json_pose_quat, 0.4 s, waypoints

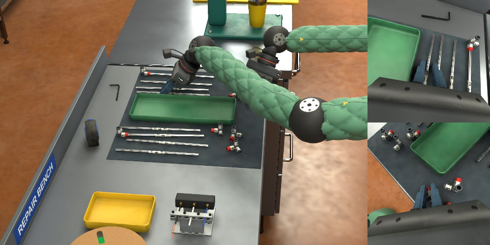R 857 465 901, -11 61 -78, 98 18 0, 12. L 1086 643 898, 45 44 -78, 70 -71 0, 18. Camera -307 1536 1990, 66 -46 -60, -60 -80 -5
{"right": {"position": [0.857, 0.465, 0.901], "rotation": [0.255, -0.604, -0.725, -0.211], "gripper": 0.012}, "left": {"position": [1.086, 0.643, 0.898], "rotation": [0.128, -0.871, -0.359, -0.310], "gripper": 0.018}}

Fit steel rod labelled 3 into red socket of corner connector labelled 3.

{"right": {"position": [0.857, 0.464, 0.903], "rotation": [0.254, -0.605, -0.725, -0.212], "gripper": 0.000}, "left": {"position": [1.086, 0.642, 0.896], "rotation": [0.128, -0.872, -0.358, -0.309], "gripper": 0.000}}
